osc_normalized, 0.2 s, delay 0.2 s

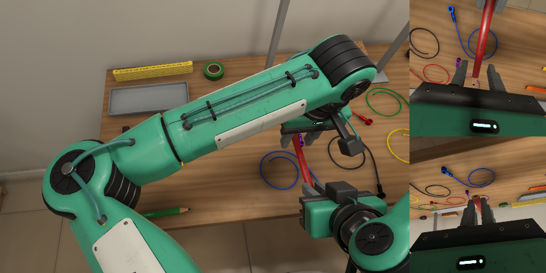R 404 126 127, 65 -1 -76, 1 100 0, 13. L 511 127 125, 1 0 -100, 1 100 0, 40. Camera 264 332 617, 49 -3 -87, -10 -99 -2

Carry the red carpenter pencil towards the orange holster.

[0.000, 0.000, 0.000, 0.000, 0.000, 0.000, 1.00, 0.025, 0.052, 0.167, 0.011, 0.008, -0.097, -0.09]
